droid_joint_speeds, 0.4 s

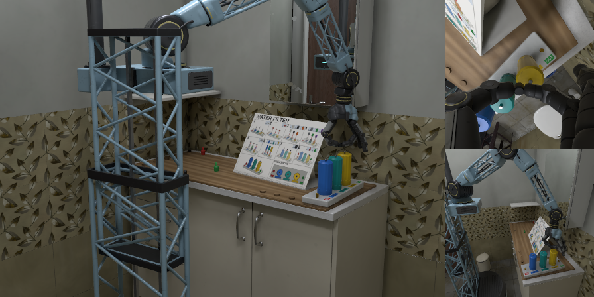R joints 38 60 7 89 -3 31 19, 679 -390 1058, 4 5 -100, 63 -78 -1, 12, tips 0 -19 157, 30 95 176, 0 16 159, -30 94 176. Torso joints 855. Base. Camera -1356 -1179 1493, 81 54 -20, 56 -83 0

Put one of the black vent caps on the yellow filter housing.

[0.02, 0.08, 0.00, -0.15, -0.01, 0.08, -0.05, 1.00, 0.000, 0.000, 0.000, 0.000, 0.000, 0.000, 0.000, 0.000, 0.000, 0.000, 0.000, 0.000, 0.000, 0.000, 0.000, 0.000]
